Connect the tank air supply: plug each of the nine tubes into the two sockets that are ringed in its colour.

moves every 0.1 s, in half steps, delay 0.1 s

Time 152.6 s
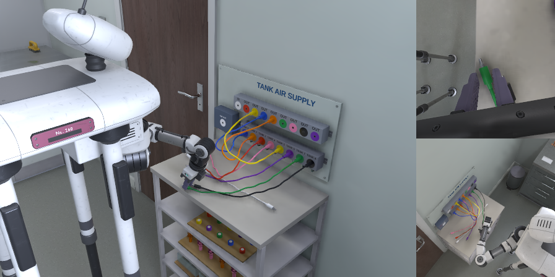C528 R478731570468592523557500582023e414671592

hold
hold
R500500500500500500477
hold
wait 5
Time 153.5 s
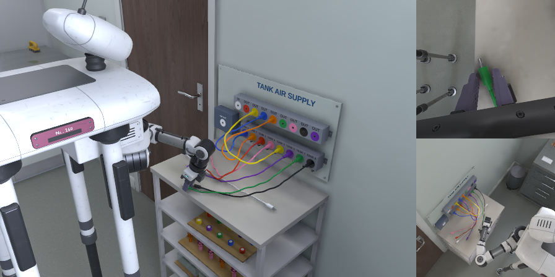C528 R478732570468592523557500582023e414671592

hold
hold
hold
R501496498
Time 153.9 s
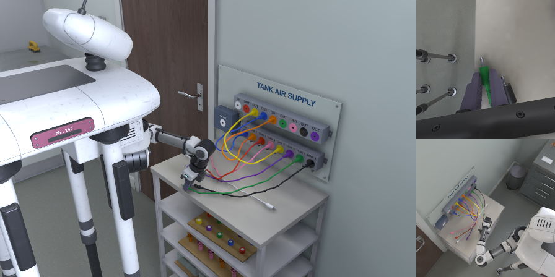C528 R478732570468592523557500582013e414671592

R508482495e505518499
R520464491498502499500e516522500
R536448487498512499500e542492511
R549436481500522500500e565452523
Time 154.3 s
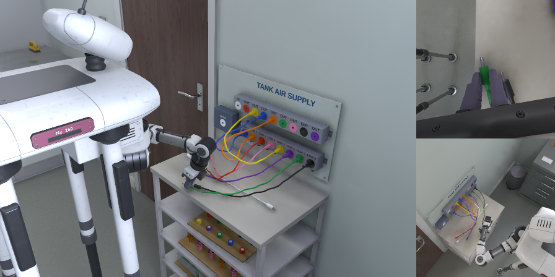C528 R480728569468592522558500582013e415674591

R553434478502530501500e573420526
R556438477500536500500e573398518
R555440479500538500500
R556440480500538500500e557388502
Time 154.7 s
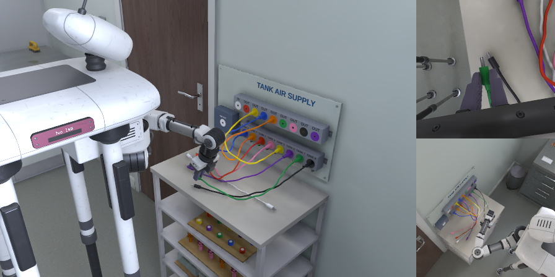C528 R490715565473592529573500568013e429659596

R555440482498540499500e551370489
R555438482500540500500e545374480
R555440482498540499500e538406476
R557442483498540499500e532440482
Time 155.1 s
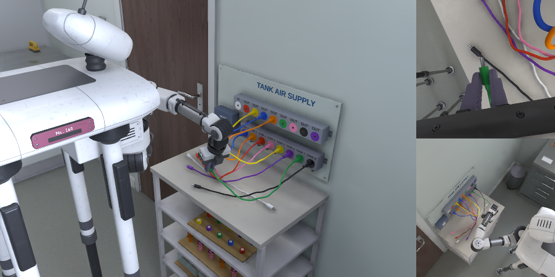C528 R503701561484592536591500541013e443630593

R555442482500538500500e531466488
R554442484500538500500e530478490
R557442487500540500500
R559444491500540500500
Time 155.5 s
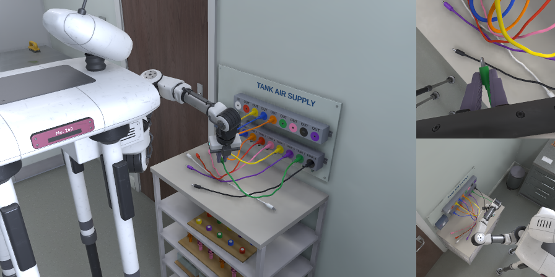C528 R515688557495592538599500513013e449624591

R562450498500538500500
R567458505500538500500
R570468516500540500500
R571476526501540498500e514506499
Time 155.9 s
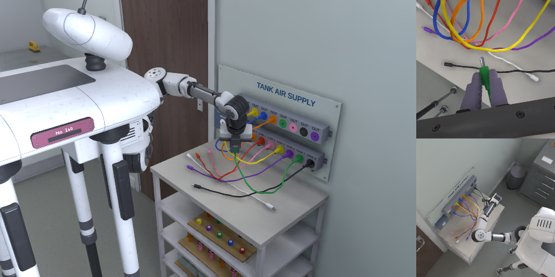C528 R527679557504592538599501488013e453623590

R570486535501538498500e511510502
R570492542500538500500e510516503
R570496547500540500500e512530507
R567496547500540500500e514536508
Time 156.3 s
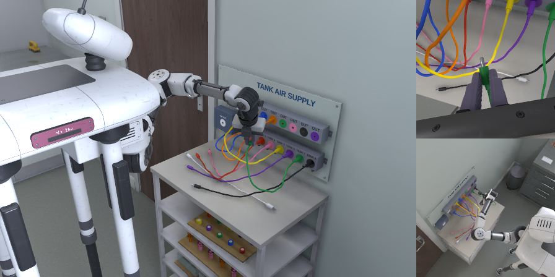C528 R542676564515592535592500461013e456626590

R566494549501540498500
R564490548501538498500
R558486544500534500500
R549484539500528500500
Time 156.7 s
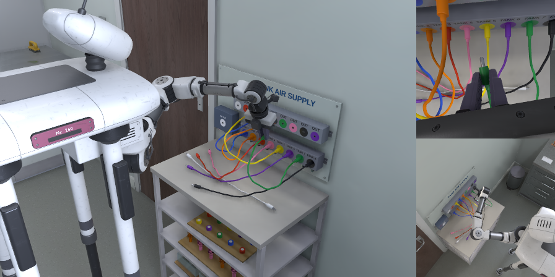C528 R556674574524592529577500436013e460632591

R539482535500516500500e518496494
R532482529501508498500
R524484522
R517488515
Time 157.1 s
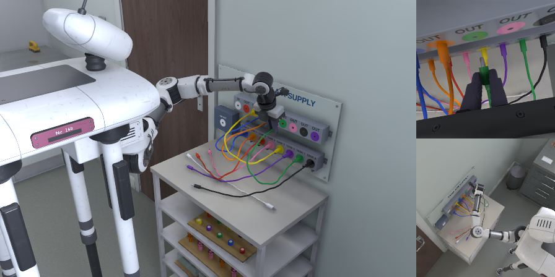C528 R565671582528593526567500426013e463633590

R509494508500500500500
R503498502
hold
hold
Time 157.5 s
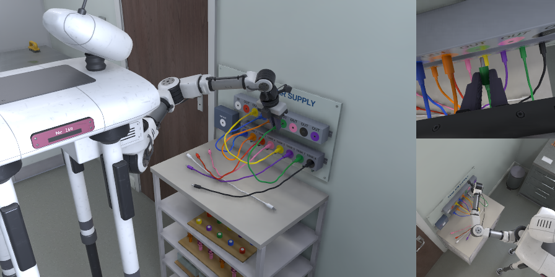C528 R568669584528592526567500426013e465632590

hold
R503500507
R505500510
R505500510499498502500
R505500508
R508498507500500500500
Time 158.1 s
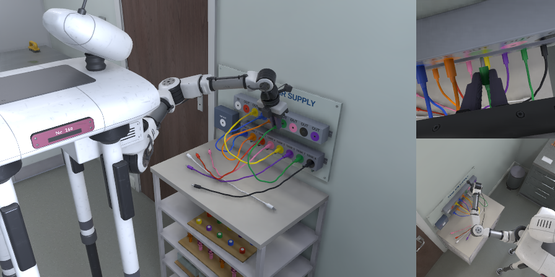C528 R569669585528593525567500426013e466633590

R509500508
R513500510501500498500
R515500514
R517500515502500497500
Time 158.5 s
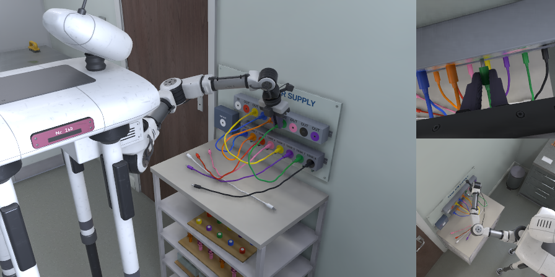C528 R571669587528593526567500426013e468633589

R520500517503500495500
R519500519
R521500520506500494500
R518500516
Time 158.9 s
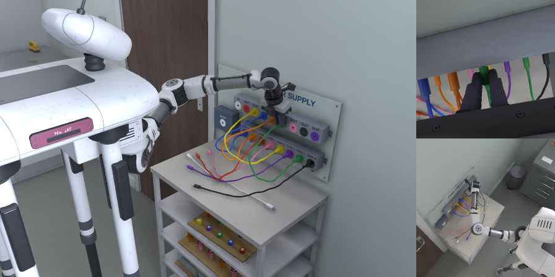C528 R572669589528593526567500426013e469634589

R520500517
hold
hold
R513500513504500493500e495496501
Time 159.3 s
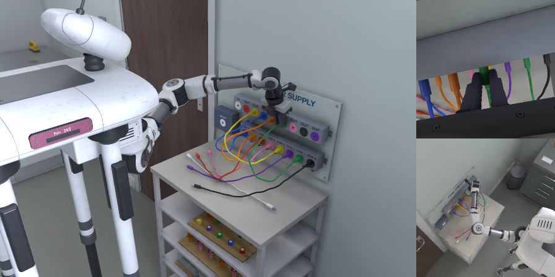C528 R572669589527593526567501426013e470634588

R509500508501500494500e492496502
R503500502500500496500e492496502
R498500499498498499500
hold
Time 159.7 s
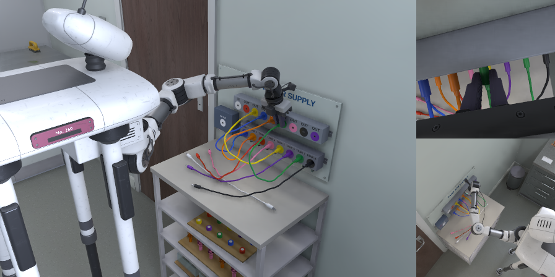C528 R572669589527593525567500426013e469633589

R498500499500500500500
hold
hold
R497500498500500500510
R497500498500500500509
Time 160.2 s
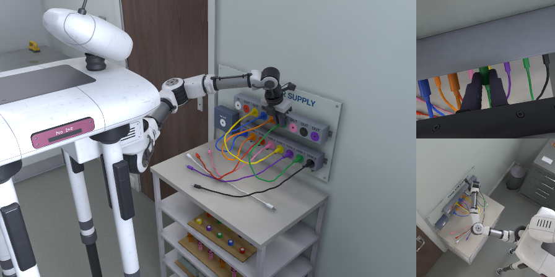C528 R572669589528593525567500426013e469633589

hold
hold
hold
hold
